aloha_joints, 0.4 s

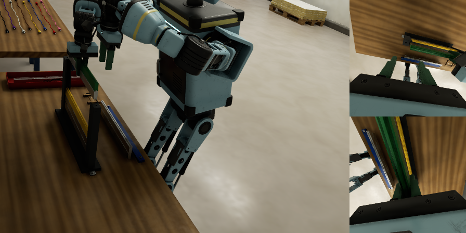R joints 114 7 -105 75 -74 81 -25, 497 3 324, -1 0 -100, 100 0 -1, 14. L joints 116 39 -83 92 102 -104 56, 477 209 458, 1 -1 -100, 0 -100 1, 58. Torso joints 503. Base. Camera 889 1297 946, -49 -72 -49, -87 46 20
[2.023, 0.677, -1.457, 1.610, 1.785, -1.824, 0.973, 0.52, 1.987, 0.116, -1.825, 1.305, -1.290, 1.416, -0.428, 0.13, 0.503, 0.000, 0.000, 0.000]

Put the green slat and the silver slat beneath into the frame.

[2.023, 0.678, -1.457, 1.612, 1.785, -1.823, 0.973, 0.52, 1.957, 0.114, -1.840, 1.308, -1.312, 1.389, -0.422, 0.00, 0.503, 0.000, 0.000, 0.000]
